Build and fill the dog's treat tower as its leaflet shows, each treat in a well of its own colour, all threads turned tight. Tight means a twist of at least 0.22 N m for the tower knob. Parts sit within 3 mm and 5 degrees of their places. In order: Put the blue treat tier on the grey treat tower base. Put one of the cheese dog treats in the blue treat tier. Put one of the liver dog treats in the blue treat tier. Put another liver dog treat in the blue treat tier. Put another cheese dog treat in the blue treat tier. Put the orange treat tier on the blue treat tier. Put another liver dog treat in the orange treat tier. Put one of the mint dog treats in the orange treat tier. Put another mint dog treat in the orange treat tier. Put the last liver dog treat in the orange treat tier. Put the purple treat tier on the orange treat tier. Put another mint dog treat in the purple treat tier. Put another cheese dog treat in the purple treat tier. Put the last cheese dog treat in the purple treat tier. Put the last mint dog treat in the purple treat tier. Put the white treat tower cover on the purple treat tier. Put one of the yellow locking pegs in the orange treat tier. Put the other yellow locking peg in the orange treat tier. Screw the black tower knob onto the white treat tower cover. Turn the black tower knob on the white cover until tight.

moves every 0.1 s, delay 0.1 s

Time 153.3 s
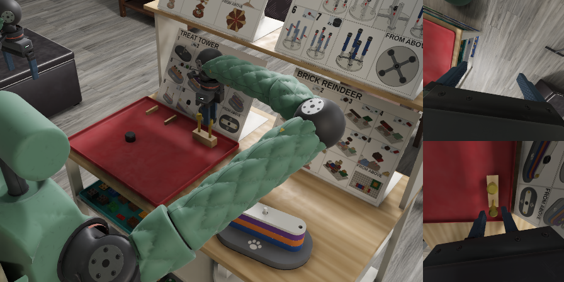C538 R503724567500600500549500587034e564649457 L342696596500600500414500552110e243695541

hold
hold
R500498499500500500475
hold
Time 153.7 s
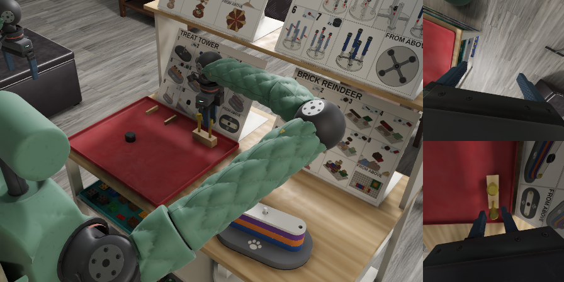C538 R503725567500600500549500587034e564650457 L342696596500600500414500552110e243695541

hold
hold
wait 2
R500487498e496495503
R500476498e495491501
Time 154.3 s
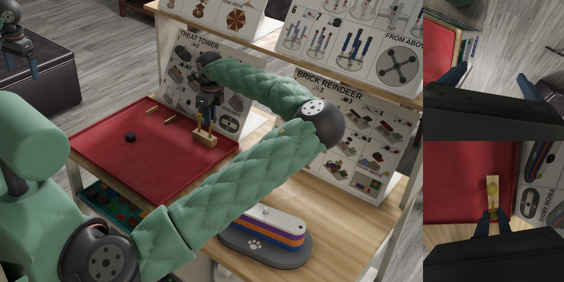C538 R503725567500600500549500587019e564650457 L342696596500600500414500552110e243695541

R500471498e495491501
R502474496e497494500
R507479486e503496490
R514485474e509498479
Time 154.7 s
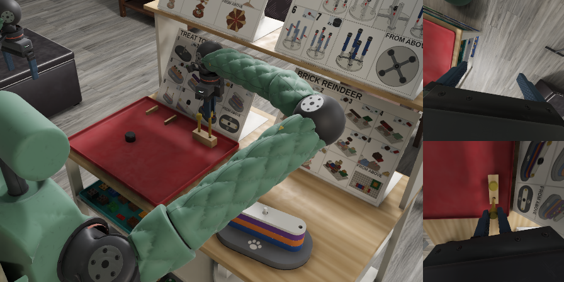C538 R503715566500600500549500587019e563645455 L342696596500600500414500552110e243695541

R520488460e516501466
R523489451e519503458
R525489447e519505453
R526490448e518507452
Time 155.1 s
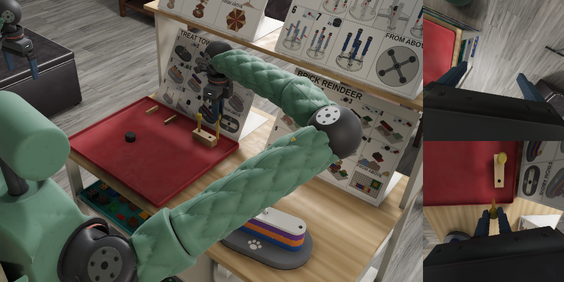C538 R511710551500600500549500587019e570645439 L343696596500600500414500552110e243695541

R525490448e516508452
R525490449e514510451
R526490448e513513449
R525490449e511515450
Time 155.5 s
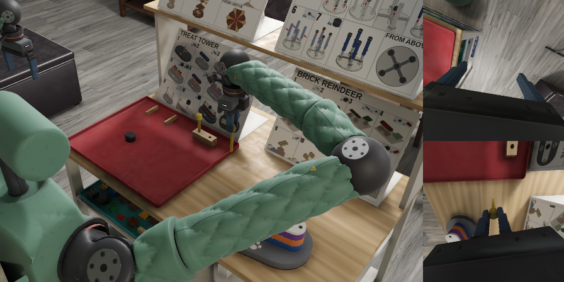C538 R522706530500600500549500587019e577648415 L342696596500600500414500552110e243695541

R525489448e509516449
R525490449e507518450
R526490448e506522449
R526490448e504524450
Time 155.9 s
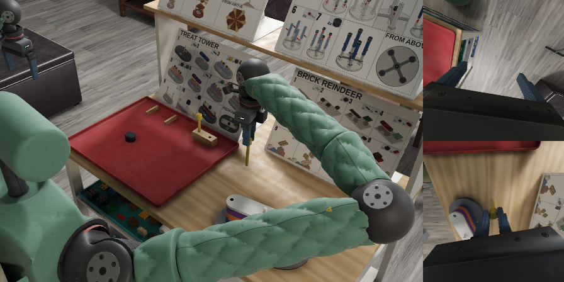C538 R532702508500600500549500587019e581655392 L342696596500600500414500552110e243695541

R526490448e502527450
R525490448e500529452
R526491448e497529454
R526491448e496532455
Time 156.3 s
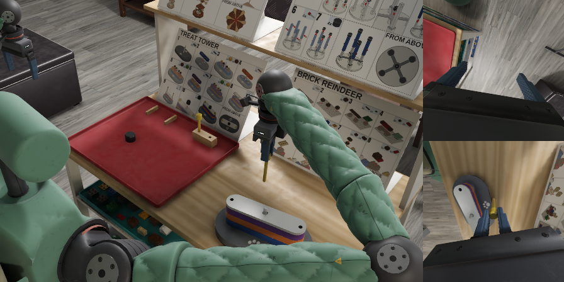C538 R543698486500600500549500587019e582667368 L342696596500600500414500552110e243695541

R526492448e494534457
R526494448e492535458
R525498448
R523502452
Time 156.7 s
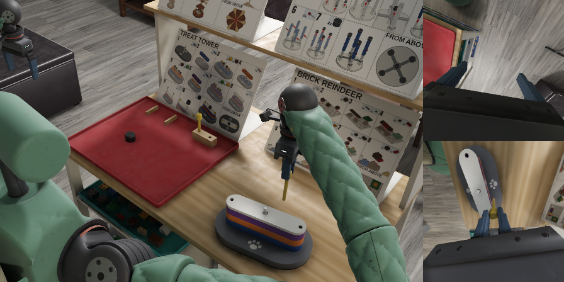C538 R554696465500600500549500587019e579682348 L343696596500600500414500552110e243695541

R517507465
R511510479
R504507492
hold
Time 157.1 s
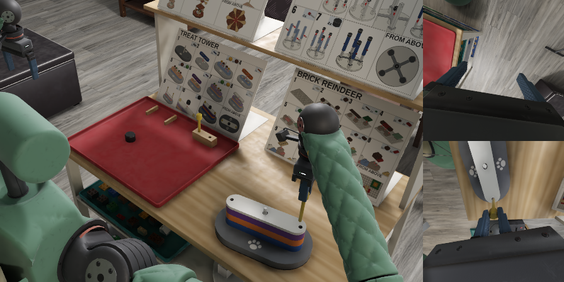C538 R562699450500600500549500587019e576696337 L343696595500600500414500552110e243695541

hold
hold
R499504498
R499510498
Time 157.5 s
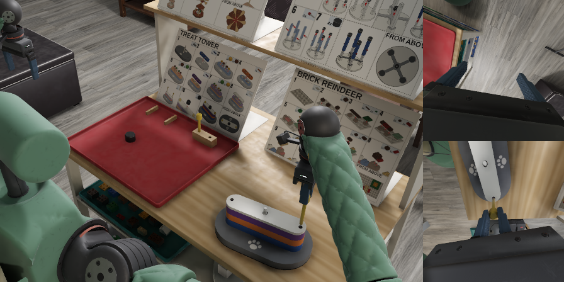C538 R562699449500600500549500587019e575697336 L343696596500600500414500552110e243695542

R500515498
R500516499500499500500
R500519499
R500521500
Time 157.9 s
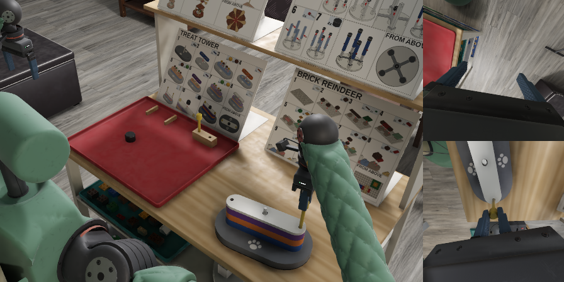C538 R562705449500600499549500587019e575700334 L343696595500600500414500552110e243695541

R500522499
R500522499
R499523499
R499522499
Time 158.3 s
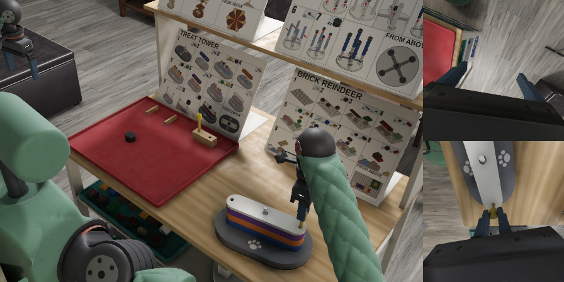C538 R562715449500600499549500587019e573703332 L343696595500600500414500552110e243695541

R500518499
R500512499
R499505499
hold
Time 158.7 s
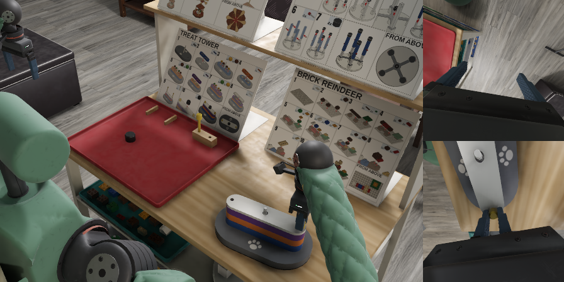C538 R562723449500600499549500587019e572706330 L343696595500600500414500552110e243695541

hold
R500500499500500500516
hold
hold
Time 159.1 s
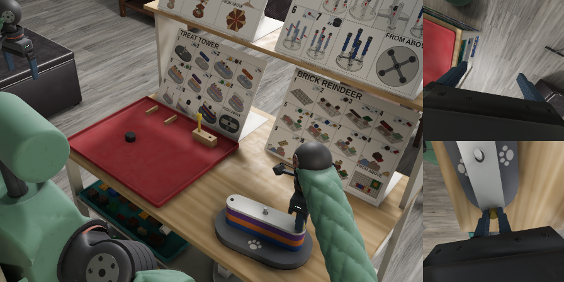C538 R562723449500600499549500587019e572706330 L343696596500600500414500552110e243695541

hold
R499497499
R499488499
R499479501
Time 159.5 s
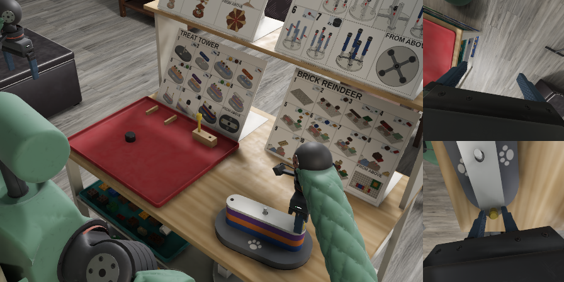C538 R562723449500600499549500587035e572706330 L343696595500600500414500552110e243695542

R494476509
R489480520
R481487534
R476493544e517456542
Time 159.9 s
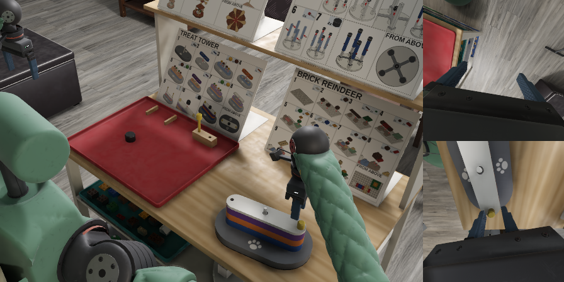C538 R559715455500600499549500587035e575700335 L343696595500600500414500552110e243695541

R473497548e515452547
R472497549e513454550
R472499549e510456555
R472499550e508459557
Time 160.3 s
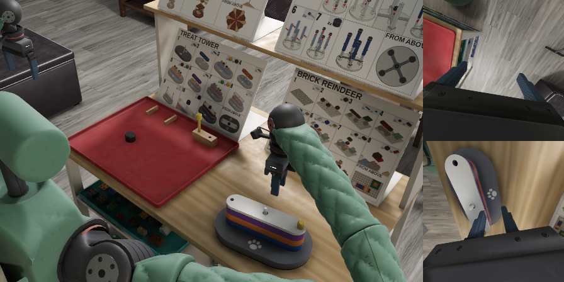C538 R547714476501600499549501587035e581681354 L343696596499600500414500552110e243695541

R473499549e505462557
R473500549e503467559
R473499550e500469561
R473500549e497472560
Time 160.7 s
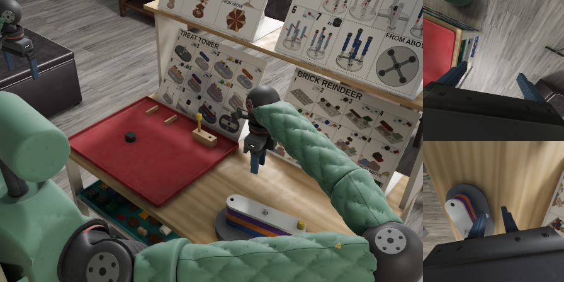C538 R536714497501600499549501587035e583665378 L343696596500600500414500552110e243695541

R473499549e494474561
R473499549e492478562
R474499549e490482560
R474499549e488484559
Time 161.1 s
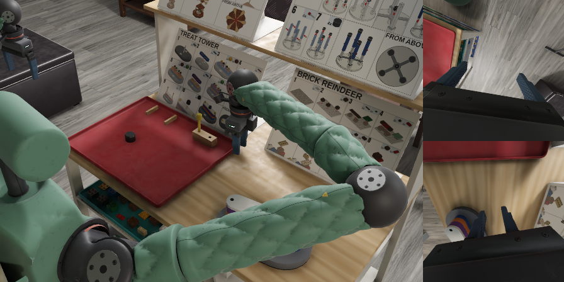C538 R524714519501600499549501587035e581653403 L342696596500600500414500552110e243695541

R473499549e485486561
R474499548e483489558
R474500549e481492558
R474499549e479494557
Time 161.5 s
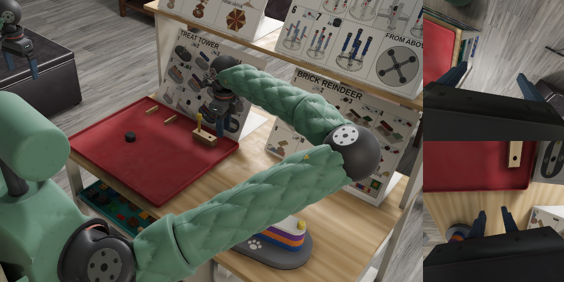C538 R512714540500600499549501587035e574647428 L342696596500600500414500552110e243695541

R474500548e478496556
R474500548e476498556
R475501546e475501552
R476503544e475504549
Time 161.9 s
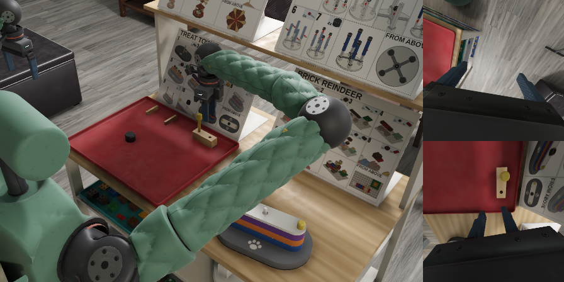C538 R501715562500600499549501587035e565644450 L342696596500600500414500552110e243695541

R483504533e481506538
R489505521e487506527
R496503508
hold
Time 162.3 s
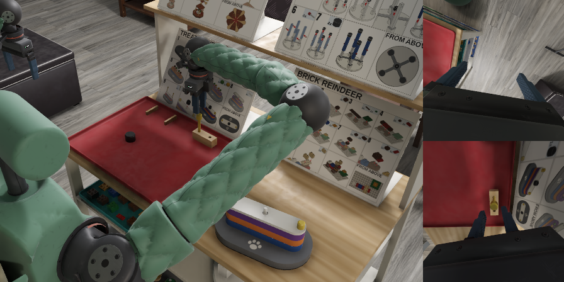C538 R494717574500600499549501587035e557644465 L342696596500600500414500552110e243695541

hold
hold
hold
hold
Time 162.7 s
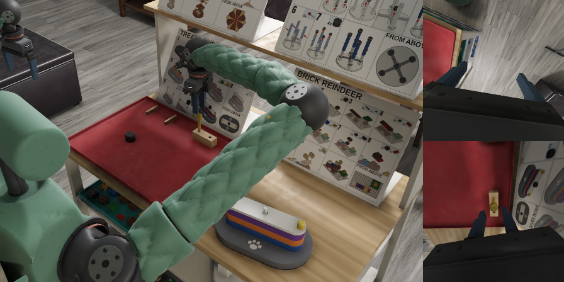C538 R494717575500600499549500587035e556644466 L342696596500600500414500552110e243695541

hold
R501498498
hold
hold
hold
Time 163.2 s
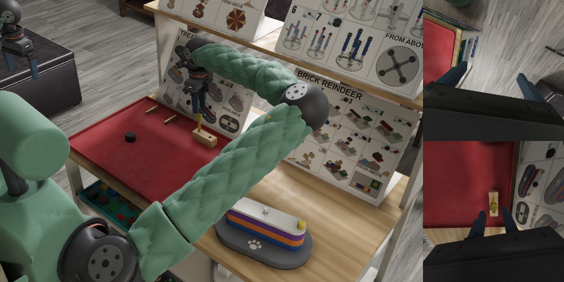C538 R494717575500600499549500587035e556644465 L342696596500600500414500552110e243695541

R500507499
R500516499
R500519499
R500516499
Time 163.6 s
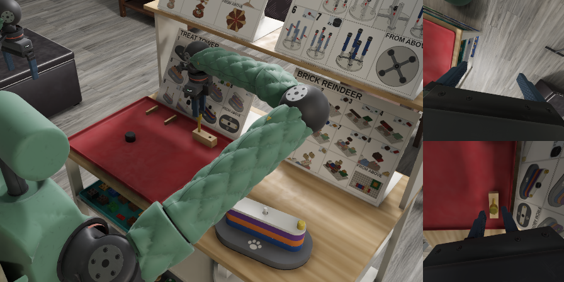C538 R494722575500600499549500587035e557646466 L342696596500600500414500552110e243695541

R500508499
hold
hold
R500498498501500500475
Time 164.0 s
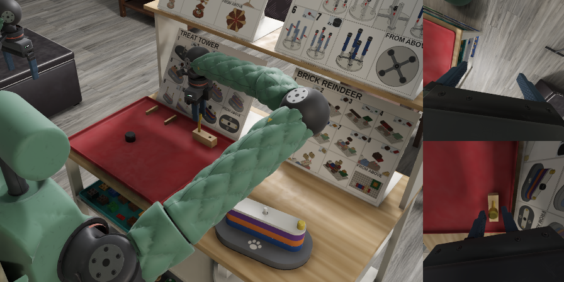C538 R494725575500600499549500587035e557648467 L342696596500600500414500552110e243695541

hold
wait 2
R500499499
hold
hold
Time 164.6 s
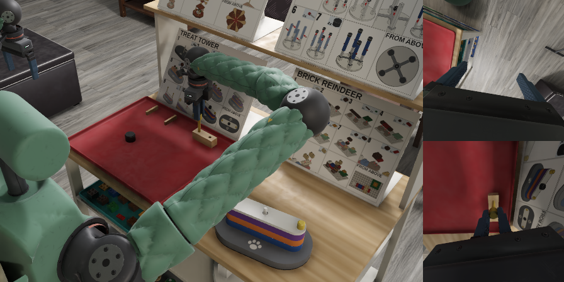C538 R494725575501600500549500587019e557648467 L342696596500600500414500552110e243695541

R500487499
R500476499e495492501
R501471498e494490500
R501474495e496492499
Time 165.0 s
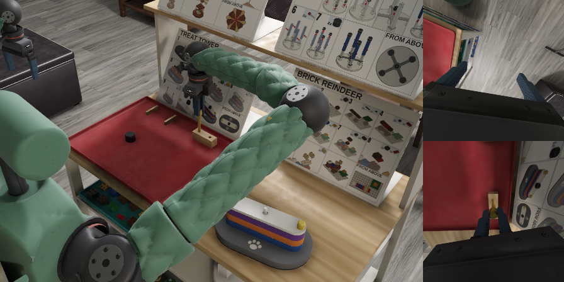C538 R494719575500600500549500587019e557646466 L343696596500600500414500552110e243695541

R504480484
R508485470
R511488456
R513488447
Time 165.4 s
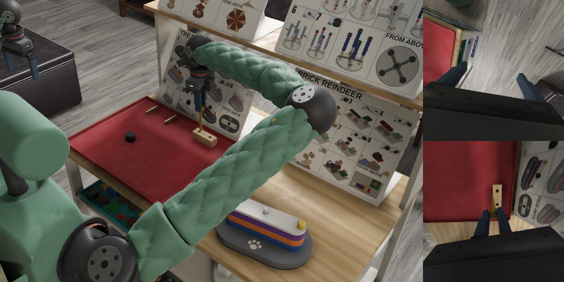C538 R496712566501600500549499587019e559642459 L342696596500600500414500552110e243695541

R513489444e518498458
R513490443e518499456
R513489444e517502455
R514490444e516504454
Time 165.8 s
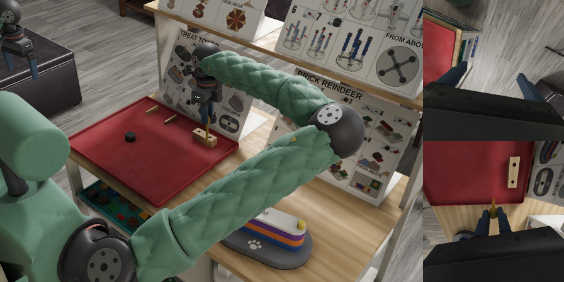C538 R501708543500600501549499587019e568641439 L342696595500600500414500552110e243695541

R514490443e516507451
R513490444e514509452
R514490443e512511451
R514490443e511513449
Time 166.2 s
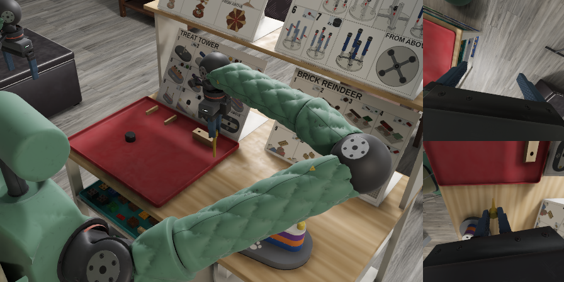C538 R507704520500600501549499587019e575643416 L343696596500600500414500552110e243695541

R514489442e510516448
R513490444e508519449
R514490444e506521447
R514491443e504525447
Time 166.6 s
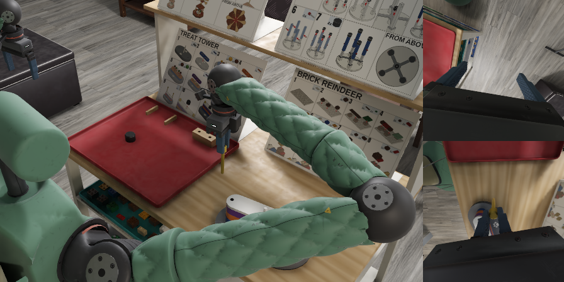C538 R513700496500600501549499587019e579650392 L342696596500600500414500552110e243695541

R512492448e503525453
R511495456e501523461
R507501472
R503505486
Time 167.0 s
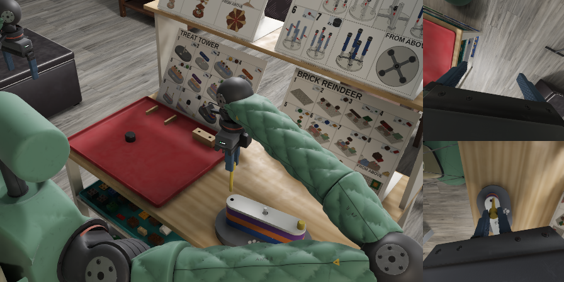C538 R518698476500600501549499587019e580661369 L342696595500600500414500552110e243695541

R502504495
R501501498
hold
hold
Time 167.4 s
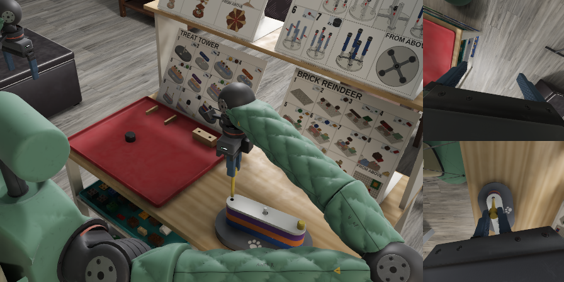C538 R519699474500600500549500587019e581664366 L343696596500600500414500552110e243695541

R499504498
R499509497
R500514498
R501516498
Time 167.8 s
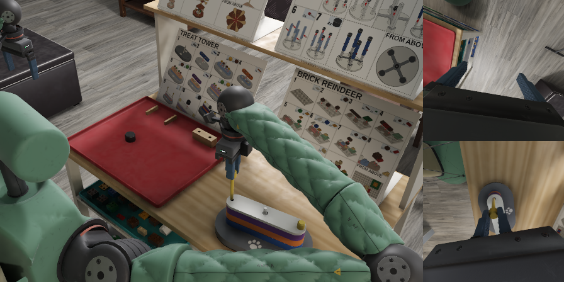C538 R518702474500600500549500587019e581665366 L342696596500600500414500552110e243695541

R501519499500500501500
R501520499
R501523499
R500523498e502506501
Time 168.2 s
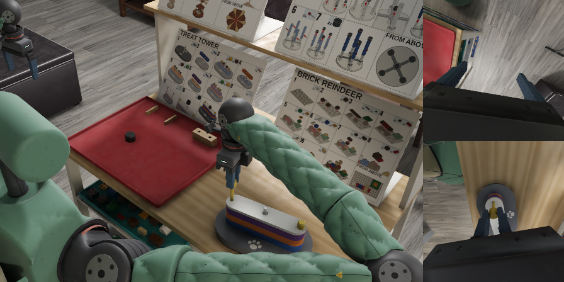C538 R518711474500600500549500587019e582669366 L342696596500600500414500552110e243695541

R500524498e502506500
R500522499e502506502
R500518499e502505503
R500512499
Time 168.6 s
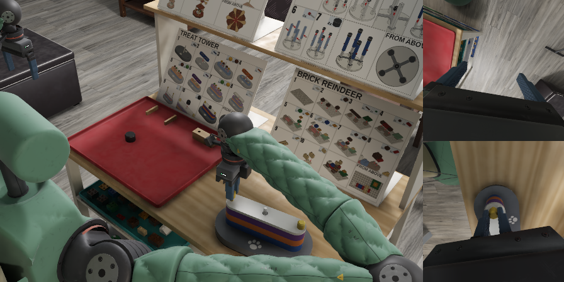C538 R518721474500600500549500587019e583672365 L342696596500600500414500552110e243695541

R500506498
hold
hold
R501500499500500500516
hold
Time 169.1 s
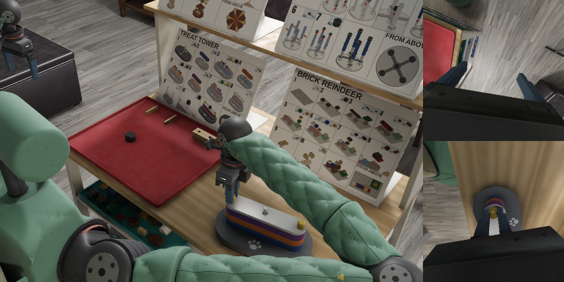C538 R518723474500600500549500587019e583673365 L342696596500600500414500552110e243695541

hold
hold
R500497499
R500488499
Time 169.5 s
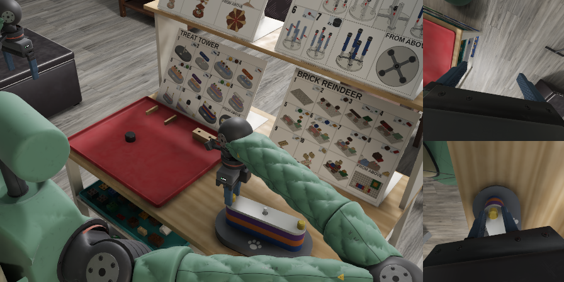C538 R519724474500600500549500587035e583673366 L343696596500600500414500552110e243695541

R499479500
R493479507
R485484516500499500500
R475493528500498500500e499467546
